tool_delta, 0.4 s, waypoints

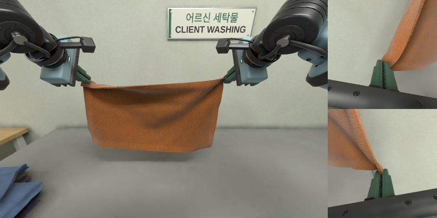R 214 45 419, -2 52 85, -1 -85 52, 3. L -252 45 406, -2 52 85, 2 85 -52, 3. Base. Head 0 20. Camera 420, 0 34 94, 100 0 0

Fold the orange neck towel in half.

R498499503500500500502 L502500504500500500497 E501501
